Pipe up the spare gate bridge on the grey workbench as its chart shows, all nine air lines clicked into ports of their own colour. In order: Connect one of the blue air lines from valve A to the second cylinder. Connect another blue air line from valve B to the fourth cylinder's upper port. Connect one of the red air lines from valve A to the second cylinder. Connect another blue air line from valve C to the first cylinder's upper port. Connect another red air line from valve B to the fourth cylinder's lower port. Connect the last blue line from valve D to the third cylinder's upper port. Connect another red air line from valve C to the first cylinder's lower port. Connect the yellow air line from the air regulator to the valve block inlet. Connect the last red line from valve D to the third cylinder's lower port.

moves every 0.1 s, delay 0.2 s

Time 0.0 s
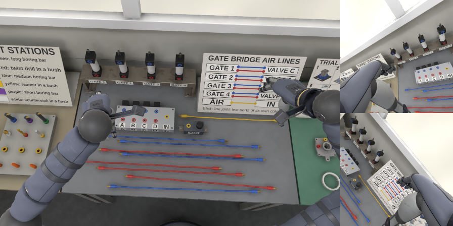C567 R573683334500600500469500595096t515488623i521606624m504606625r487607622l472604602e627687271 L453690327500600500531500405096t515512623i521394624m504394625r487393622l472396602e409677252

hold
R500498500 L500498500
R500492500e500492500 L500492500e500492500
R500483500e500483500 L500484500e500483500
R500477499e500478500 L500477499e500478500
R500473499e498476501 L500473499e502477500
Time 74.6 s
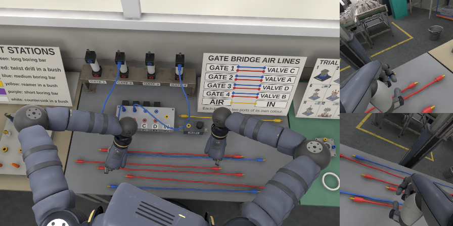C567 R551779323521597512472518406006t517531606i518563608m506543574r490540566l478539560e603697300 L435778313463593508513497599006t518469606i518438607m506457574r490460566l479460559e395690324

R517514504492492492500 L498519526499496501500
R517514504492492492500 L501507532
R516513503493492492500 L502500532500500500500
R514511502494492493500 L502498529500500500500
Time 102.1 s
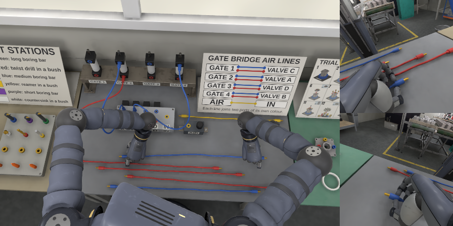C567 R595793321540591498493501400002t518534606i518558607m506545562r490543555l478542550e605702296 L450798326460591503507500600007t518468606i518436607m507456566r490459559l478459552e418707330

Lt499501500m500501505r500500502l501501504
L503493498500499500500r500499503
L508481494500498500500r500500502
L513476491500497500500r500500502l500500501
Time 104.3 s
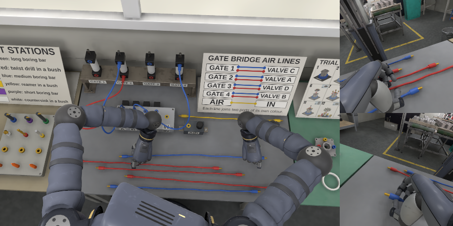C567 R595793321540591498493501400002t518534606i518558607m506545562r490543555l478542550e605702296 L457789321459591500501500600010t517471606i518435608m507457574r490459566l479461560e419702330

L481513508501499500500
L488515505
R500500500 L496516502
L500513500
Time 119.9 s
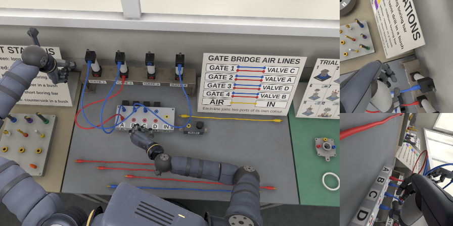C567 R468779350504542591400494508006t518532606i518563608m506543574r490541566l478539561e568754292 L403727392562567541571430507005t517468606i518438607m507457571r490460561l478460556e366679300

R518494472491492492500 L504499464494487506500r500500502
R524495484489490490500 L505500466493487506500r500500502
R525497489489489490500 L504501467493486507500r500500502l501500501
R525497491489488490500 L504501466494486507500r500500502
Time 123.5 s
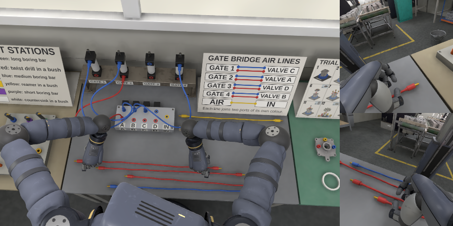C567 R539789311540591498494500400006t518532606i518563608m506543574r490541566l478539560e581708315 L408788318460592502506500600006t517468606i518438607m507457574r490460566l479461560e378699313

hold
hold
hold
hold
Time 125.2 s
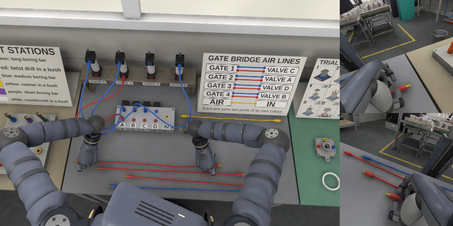C567 R547798316540591499499500400010t518529606i518565608m506543574r490541566l478539560e582711314 L401794319459591500502500600010t517471606i518435607m507457574r490460566l479461560e375702310

R500506498 L500510500e500512498
R500506500 L500507500
R500504500 L500504500
R500503500
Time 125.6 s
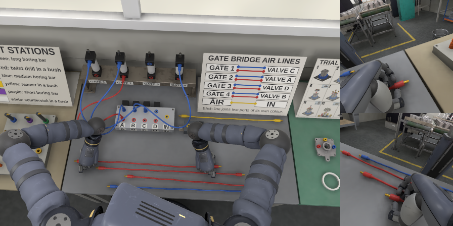C567 R547799313540591500499500400010t518529606i518565608m506543574r490541566l478539560e582712313 L401799319459591500502500600010t517471606i518435607m507457574r490460566l479461560e376706310

Lt500500501i500500501
Ri499501501
hold
hold
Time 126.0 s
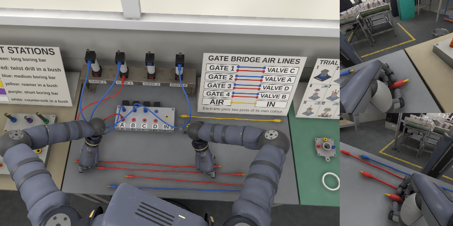C567 R547800313540591499499500400010t518529606i518564607m506543574r490541566l478539560e582713313 L401800319459591501502500600010t518471606i518435607m507457574r490460566l479461560e376707310

hold
Lt499500501
hold
Rt500505500i500496501 Lt499495500i500505500
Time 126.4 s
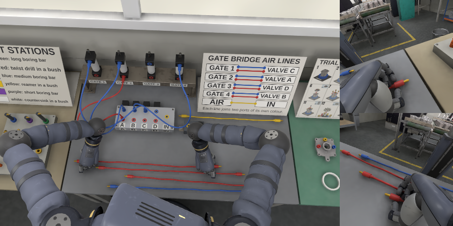C567 R547800313540591499499499400010t518529606i518564607m506543574r490541566l478539560e582713313 L401800319459591501502500600010t518471606i518435608m507457574r490460566l479461560e376707310

hold
Li501505500
Ri500501500 Lt500498500i501505500
Rt500501500 Lt500503500i500501500
Rt500501500 Lt501495497i501506496m500500498r500500499l500500498
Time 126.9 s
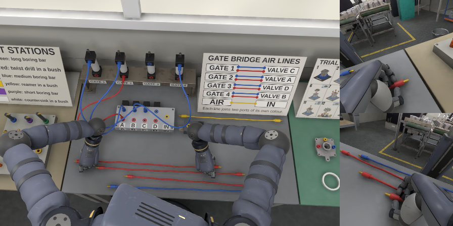C567 R547800313540591499499499400005t518533606i518562608m506543574r490541566l478539560e582713313 L401800319459591501502500600004t518467606i518440608m507457574r490460566l479461560e376707310

Rt500502500 Lt501487493i502512492m500500497r500500497l501500497
Rt500503500 Lt502481490i504516489m500500497
Lt501487494i502512494m500500497r500500497l501499497
Lt501491496i502510496m500500497r500500497
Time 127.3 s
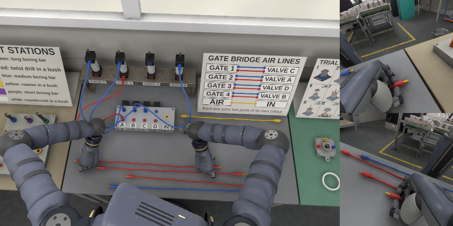C567 R547800313540591499499499400004t518535606i518564607m506543574r490541566l478539560e582713313 L401800319459591501502500600001t518466605i519442606m507457573r490460565l479461558e376707310

Rt500499499i500497499l501500499 Lt500494497i501508497m500500497l501500498
Rt501507495i501490496m500500497r500500497l501500497 Lt501491496i502510496m500500497r500500497l500500498
Rt502515490i503483491 Lt501489494i502512494m500500497l500500498
Rt502517489i503482490m500500497r500500497l501500497 Lt501487493i503513493m500500497r500499497l500500498
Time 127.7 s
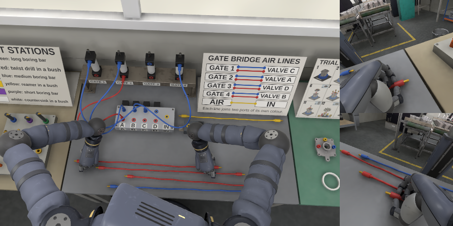C567 R547800313540591499499499400002t518537606i518564607m506543574r490541566l479539560e582713313 L401800319459591500502500600001t518465605i519442607m507457569r490460561l479460555e376707310

R500499502m500500497r500500497l501500497 L500498501t501485491i503515491m500500497l500499498
R500494501m500500497 L500493501t502483490i504516490
R499487500m500500497r500500497l500500498 L502487500t502484491m500499498r499499498l500499499
R498481499t502517489m500500497r500500497l500500498 L503481499t501488494i502512494m500499498l500499499
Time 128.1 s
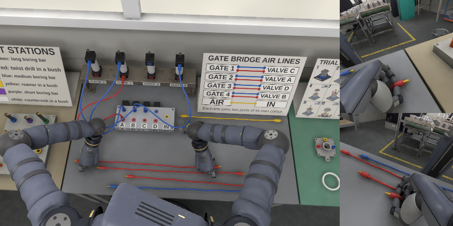C567 R546800313540591499499500400000t518538605i520561606m507544570r490540563l479539556e582713313 L401800319459591500502500600001t518465605i519443607m507457565r491459558l479460553e376707310

R498483500 L503483499t500493496i501508496
Rm500500497r500501497l500501498 Lm500499499r500499499l500499499
Lt500493497
Lr500498499
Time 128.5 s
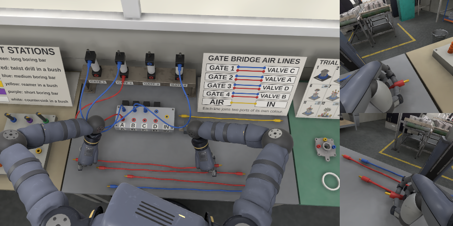C567 R546793313540592500499500400000t518538605i520561607m507544567r490540559l479539554e584709313 L402793319459591501502500600001t518465605i518443607m507456563r490458556l478459551e374703309

Rm500501498r500501499l500501499 L500500500
hold
hold
R497486501503503503500i502483490r499501499l500501499 L503489487502502499500
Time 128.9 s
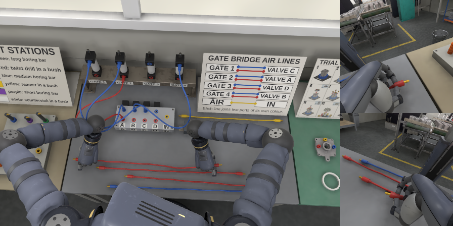C567 R546793314540591500499500400000t518538605i520561607m507544564r490541557l478540552e584709313 L402793319459591501502500600002t518466606i518443607m507455562r490457555l478458551e374703309

R493471501507507506500e519478492 L506478474503506498500
R491461501509509508500e523472489 L510468470504509496500
R491458501509510509500 L513462475504511495500
R491458502510511510500 L517459492505513495500t501491495i502509495
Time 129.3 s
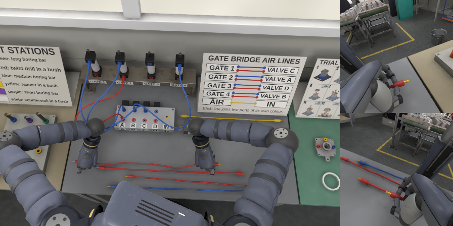C567 R544787314536593502494505400000t518539605i518561606m507545563r490542556l478542551e587705312 L403788314461592504506498600002t518466606i518443607m507455562r490457555l478458551e371700306

R491459502510511510500 L521460510505514494500t501489494i502511494
R490460503509510510500 L524461520505514494500t502487493i503512493
R488463503509510509500e515482485 L523461523505514494500t502485492i503514491e508478508
R483473504509511509500e509486490 L523461523505514494500t502484491i503516490e511477509
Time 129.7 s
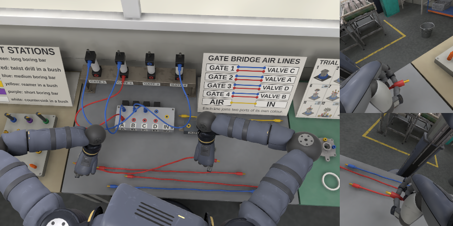C567 R540769315524596512477518404000t518539605i518561606m507545563r489542556l478542551e598695304 L411771310471594518524488596002t518465605i518443607m507455562r490457555l478458551e367693303

R478484504510511510500 L523462523505514494500t502488494i503512493
R473497505510510510500 L522463524506514494500t501492496i501508496
R470505507510510510500 L522462525506514494500t501493496i502507496
R468509507509510510500 L523462524506514494500
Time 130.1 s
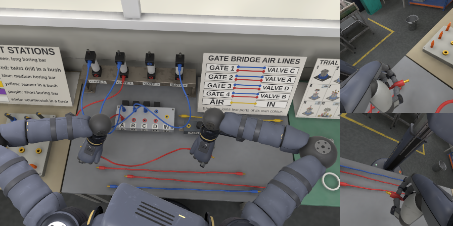C567 R532756317513597523459526413000t518539605i518561606m507545563r489542556l478542551e603689299 L421754321485594531543478588001t518465605i518443607m507455562r490457555l478458551e371683306

R467510506510510510500 L523462524506514494500
R467510506510510510500e492506508 L524465525506514493500
R467510506510510510500 L527470527505514493500
R467510507510510510500 L531480531505513494500e518487511
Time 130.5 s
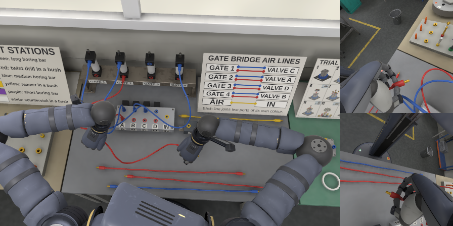C567 R518759320504593536442531425000t518539605i518561606m507545563r489542556l478542551e601693301 L432737332501591541558466574002t518465606i520443607m507455562r490457555l478458551e375676308

R467511507510510510500 L534490534506513494500
R467511506510510510500 L536498535506513495500t502490495i501510494
R467511506511511510500 L537502534505512495500t502488494i501512493
R467511506511511510500 L537503534505511494500t502486493i502513492
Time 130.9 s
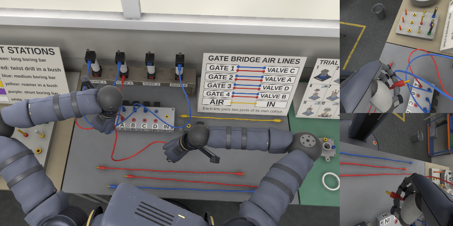C567 R503763324497587549427532440000t517539605i518561606m507545563r489542556l478542551e596696306 L446728345519587546567455558002t518465605i520442607m507455562r490457555l478458551e383671313

R467510506510510510500 L536503534505511494500t502484491i502515491
R467510506510510510500 L536503534505512495500t503483490i504516490
R467511506511510510500 L536503535506512495500t503482489i504517489
R466511506511510510500 L536504535506511494500
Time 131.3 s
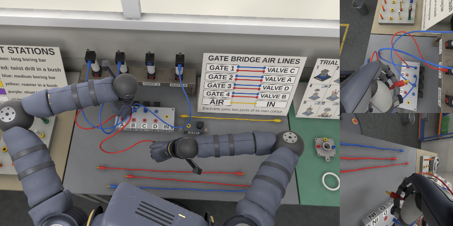C567 R488767327494578562414528457000t517539605i518561606m507545563r489542556l478542551e589708310 L463728361534582547573446543002t518465605i519443607m507455562r490457555l478458551e394673320

R466510506511511510500 L536504534505511494500
R467510506511511510500 L536505534505511494500
R467511506511511509500 L534508533505511494500
R468511508511511509500 L528521527505511495500t502480489i504519489
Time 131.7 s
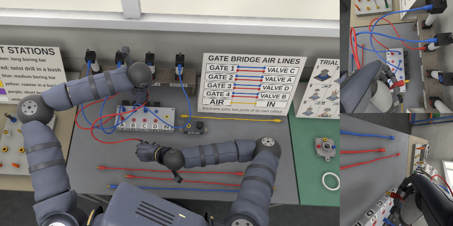C567 R474771330494567574405519474000t517539605i518561606m507545563r489542556l478542551e578727310 L479729376548575545574438525001t518465605i519443607m507455562r490457555l478458551e406676326

R469510512511510509500t501516490r500501500e469533488 L521535520505510495500e511520505
R476509524510509509500e476522491 L513546511504507496500
R484507537508508508500 L509549504503505497500t503479488i504520487
R494504545507507506500 L515549502
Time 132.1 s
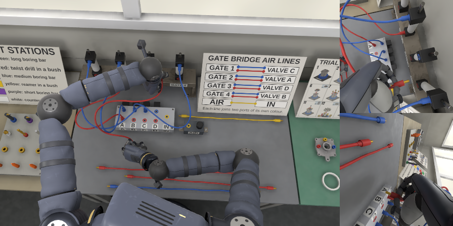C567 R460775334498555584401508492000t517539605i518561606m507545563r490542556l478542551e564743305 L492738388561568541572431509001t517465606i518443608m507455562r490457555l478458551e415683330

R501502547505505504500t504517489i504482490 L523545503501501500500
R504502546504504503500 L528541504
R504503543504504503500e495497504 L528536506
R502506534504503503500e495499502 L521526511
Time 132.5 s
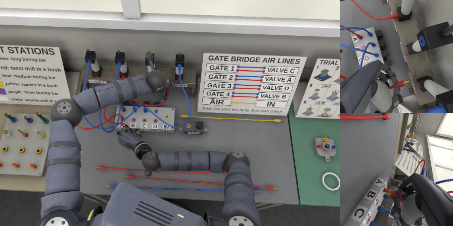C567 R456776352502547588400499503000t517539605i518561607m507545563r490543556l478542551e559746304 L499758390564566539570429503001t517465606i519443608m507455562r490457555l478458551e421694331

R501508524503502502500 L513516515
R501506512 L506508510
hold
Lt503481488i504519487
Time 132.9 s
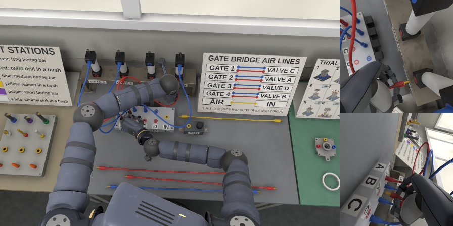C567 R457779368504542590400495507000t518539605i518561607m507545563r490543556l478542551e556746305 L509770395564566539571429503001t517465606i519443608m507455562r490457555l478458551e434702331

Lt502485492i502515491
Lt502490495i502511494m500500499
hold
Lm499500500
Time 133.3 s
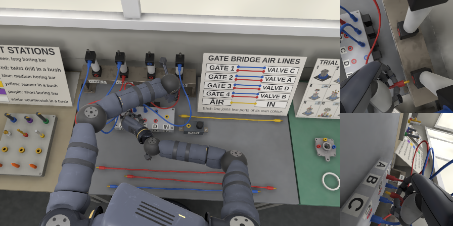C567 R457779368504542591400494507000t518539605i518561607m507545563r490543556l478542551e556746305 L510771395564566540571429503001t517465606i519443608m507455562r490457555l478458551e436703331

Li500510494m500500501
hold
hold
hold
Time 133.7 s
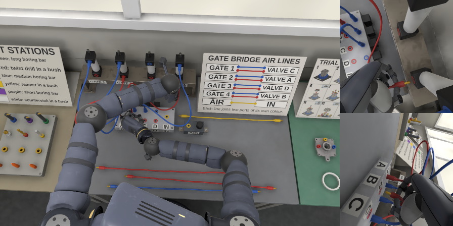C567 R457779369504542591400494507000t518539605i518561607m507545563r490543556l478542551e556746305 L510771395564566540571429503002t517466607i520443608m506455562r490457555l478458551e436703331

hold
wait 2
R501504500501500500500 L499499503500501499500
R502508500502500501500 L499498505
R502508500 L499499505
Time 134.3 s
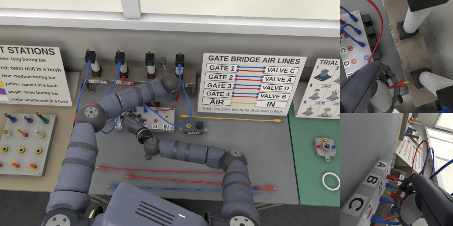C567 R457779369504542591400494507000t518539605i518561607m507545563r490543556l478542551e556746305 L510771395564566540571429503002t517466607i518443608m507455562r490457555l478458551e435703331

R501505500 L501499504
R500504500 L501500504
R499505500 L501500504
R500504500 L500500504
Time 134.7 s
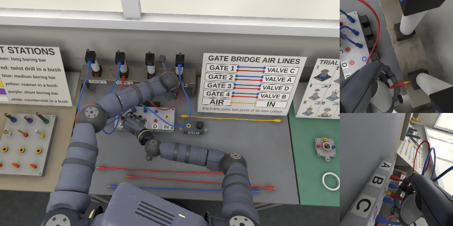C567 R458782369504541591400493507000t518539605i518561607m507545563r490543556l478542551e556748303 L509770398565565539570429503002t517466607i518443608m507455562r490457555l478458551e436703331

R500503499 L500500503
L499500503t501488494i502511494
Lt502486492i503513492
Lt502484491i503515491
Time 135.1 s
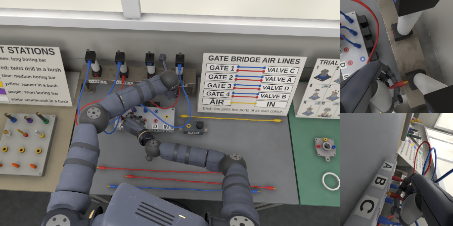C567 R458783368504540591400493507000t518539605i518561607m507545563r490543556l478542551e556749302 L510770399565565539570429502002t517466607i518443608m507455562r490457555l478458551e438704331

Lt503482490i504517489
R500503500 L500499502t503480488i504519487
R499506499499500500500 L499498506t504479487i505520486
R498510497498500500500 L499497510
R499512497 L499497511
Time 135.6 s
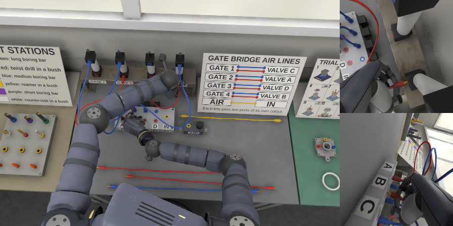C567 R458783368504540591400493507000t517539605i518561607m507545563r490543556l478542551e556749302 L510770399565565539570429502001t516465606i518443608m507455562r490457555l478458551e438704331

R501511498 L500497511
R502512499 L500496512
R503513499 L500496512
R503513500 L501497512
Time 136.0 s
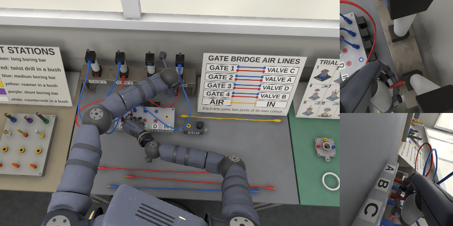C567 R457785367504541591401493507000t515539605i518561607m507545563r490543556l478542551e555750301 L510769401565566539570429503001t516464606i518443608m507455562r490457555l478458551e440704330

R503512501498500499500 L502498510
R502510502 L502499510501500499500e506505499
R502510503 L502500510e505507499
R501510502 L501500510
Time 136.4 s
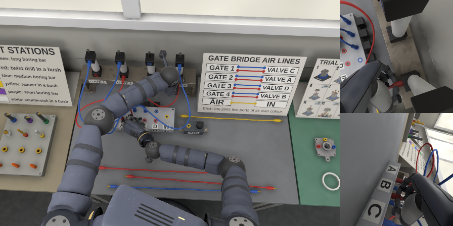C567 R458787367504541591400493507000t515539605i518561607m507545563r490543556l478542551e555751301 L510769402565566539570429503000t515464606i518442609m507455562r490457555l478458551e442704330

R501510501 L500499510
R501507501 L499500507
R500503501 L499500503
R500500501 L499501500
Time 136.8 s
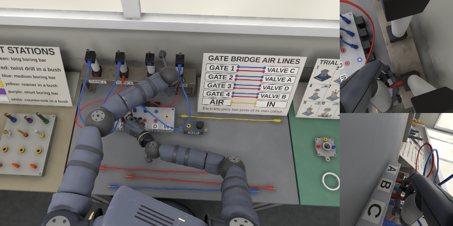C567 R457787368504541591400493507000t515539605i518561607m507545563r490543556l478542551e555751301 L510769402565565539570428503000t515464605i518442609m507455562r490457555l478458551e441706330

R499498501 L499501498
R499498501 L499501498
hold
hold
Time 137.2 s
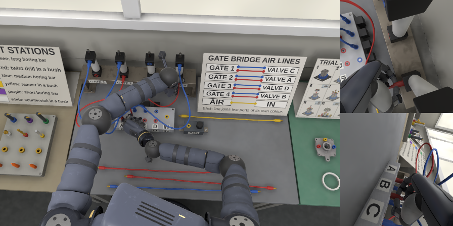C567 R457786368504543590400494507000t516538605i518560607m507545563r490543556l478542551e555750302 L510769402565565539569428502001t517464606i518443608m507455562r490457555l478458551e439706330

Rt502510495i502491496 Lt501489494i502511494
Rt499500500i500499500 Lt499500500i500501500
Rt500499500i500501500 Lt500501500i500499500
R500499501t500498500i500502500 Lt501503501i500497500
Ri500501500 Lt501503499i500496499
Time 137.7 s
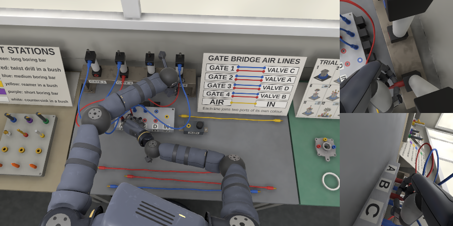C567 R457786368504542591400494507000t517537606i518560607m507545563r490543556l478542551e555750302 L509770402565565539570428502002t517466607i518443609m507455562r490457555l478458551e439706330

hold
hold
Lt500499500i500499500m500501505r500501502l500501501
R499497493t500501499 L495495497m500501506r500502506l501502505
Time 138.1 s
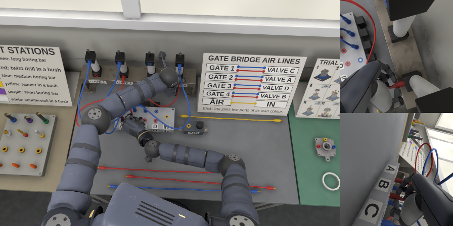C567 R457786368504542591400494507003t517535606i518562607m507545563r490543556l478542551e555750302 L509770401565565539570428503008t517469606i518438608m507455562r490457555l478458551e438706330

R499492479 L485485491m500500506r500504506l500502504
R498488465t500499500m500500501e507504495 L477475486m499500506r500502506l501501506
R497487455t500498501m500499505r500500503l500499501e506506492 L473468483m499501505r500500504
R498487452t501497501m500500506r500498506l501498505e505508490 L475462483m500501504r500499503l501501504
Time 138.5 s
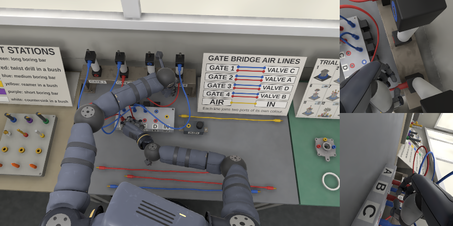C567 R457783362504542590400494507003t517536605i518562607m507545563r490543556l478542551e556751301 L505766399565565539570428503007t517468606i518437608m507456569r490460561l478460555e433704331

R501488452499500499500t501497501m500500506r500499504l500498504e505508490 L482458485m500500502r500500502l500500502
R509490456496497497500m500500506r500498506l501499506 L490455487r500500502l500500501
R520492464493493493500m500499505l501499504 L496452488t500501500m500500501
R529493474491490491500l501499504 L496456484498498501500
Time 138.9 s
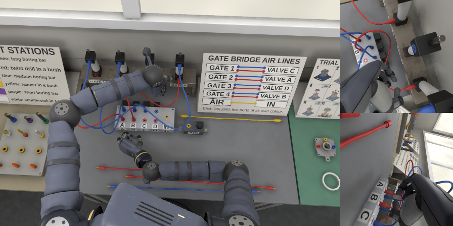C567 R457778341503544590400495506006t518533606i518562607m507544570r490542561l478540555e559754297 L496749392565565539570428502006t517468606i518437608m506457574r490460565l479461559e418694331

R532495482490489490500r500500502l500500502 L492463475497494503500
R533497485489489490500l500500501 L487475466495489505500
R533496486489490490500e533463512 L483488460494487506500
R533496487489490490500 L481497457494485507500
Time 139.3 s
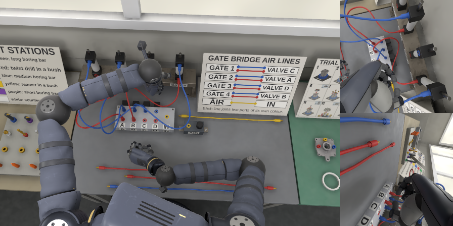C567 R469776330497555584401508491006t518532606i518562607m507543574r490540565l478539559e572747299 L493731383561568542571430509007t517469606i518437608m506457574r490459566l479461559e413684329

R532497487489489490500 L481500457493485507500
R533497487489489490500 L482500457493485507500
R533496487489489490500 L482500457493485507500
R533496486489489490500 L481501457493484507500
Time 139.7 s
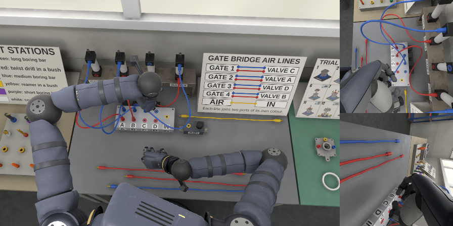C567 R483775323493568573406520473006t518532606i518562607m507543574r490541566l478539560e586731303 L484730365544577546573439531007t517469606i518437608m506457574r490459566l479461559e409679327

R533497486489489490500 L481501457493484507500e497490497
R532497487488490489500 L481500457493485507500e498481495
R532496487488490489500 L481500457493485508500e498483495
R533496487489489490500 L481501457493484507500e497490496
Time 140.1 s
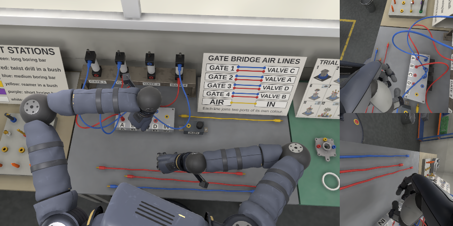C567 R498774317493579561416528454006t518532606i518562607m507543574r490541566l478539560e596714302 L475730346525585547569450553007t517469606i518437608m506457574r490459566l479461559e406675326

R533497487489489490500 L481501457493484507500e496501499
R532496487489490490500 L481500457493485507500e495505500
R532496488489490490500 L481501457492485507500e495503499
R532497487489489490500 L481504458492484507500e495500498
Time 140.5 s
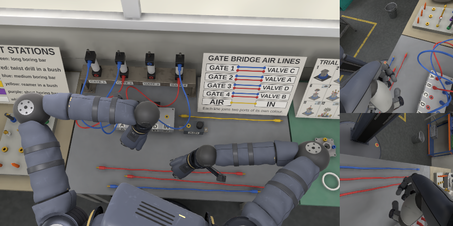C567 R512773310498588547429531437006t518532606i518562607m507543574r490541566l478539560e603699299 L466730327505590542559463571007t517469606i518437608m506457574r490459566l479461559e405671324

R532497487489489490500 L482508460493484507500
R533498487489490490500 L485517466494485507500
R534500488489490489500 L488527475494487506500
R534504489490490490500 L491533484494490505500
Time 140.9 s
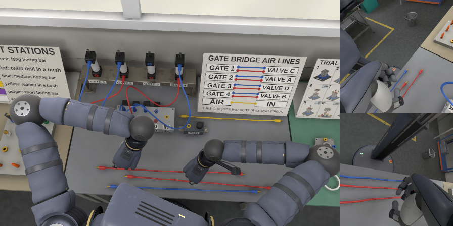C567 R527772303504595532446529421006t518532606i518562607m507543574r490541566l478539560e607693295 L457733309487594533545476586007t517469606i518437608m506457574r490459566l479461559e402671324

R532507491491491491500e503498495 L493536490495491504500
R532510492491492491500e502499497 L494538491496491503500
R533513492491492491500e503501497 L495538491497492503500
R533514491492492492500 L495538492497492503500
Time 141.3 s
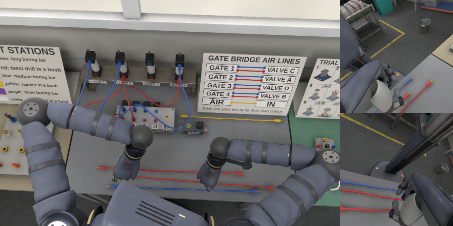C567 R542774297514597520462524411006t518532606i518562607m507543574r490541566l478539560e610692291 L453748302476594523532486594007t517469606i518437608m506457574r490459566l479461559e402680325

R533514491492491492500 L495538492497492503500
R533514492492491491500 L494537492497492503500
R533514492492491491500e503512495 L494537492497492503500e499514501
R532514491491492491500e504516492 L494538492496492503500e501523500
